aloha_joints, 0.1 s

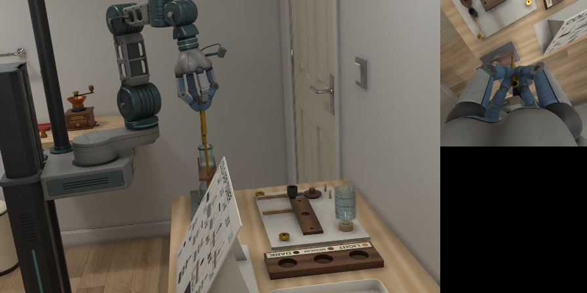R joints -14 76 -12 106 -11 77 118, 389 -216 369, 11 -11 -99, -98 -20 -8, 9, tips 0 -13 157, 15 0 157, 0 14 158, -14 0 157. Torso joints 578. Base. Camera 177 -1686 692, 16 94 -29, 98 -20 -8
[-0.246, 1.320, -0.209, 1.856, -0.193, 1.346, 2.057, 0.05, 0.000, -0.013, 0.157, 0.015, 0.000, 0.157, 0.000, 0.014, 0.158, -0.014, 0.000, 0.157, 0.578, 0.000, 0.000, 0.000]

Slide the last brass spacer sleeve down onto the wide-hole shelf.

[-0.261, 1.312, -0.204, 1.874, -0.137, 1.323, 2.023, 0.00, -0.001, -0.003, 0.152, 0.007, 0.001, 0.153, -0.001, -0.003, 0.148, -0.006, 0.001, 0.153, 0.578, 0.000, 0.000, 0.000]
